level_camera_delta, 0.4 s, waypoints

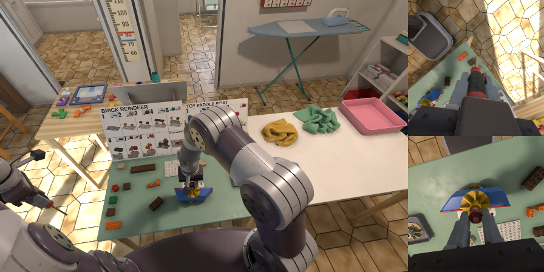R -52 759 364, 0 100 1, -100 0 -9, 26. L -500 567 222, 1 100 2, -77 0 64, 30. Base. Camera 900, 0 77 64, 100 0 0

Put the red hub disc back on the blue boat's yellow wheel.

R500510498500500500497 L500500500500500500491 B500500500
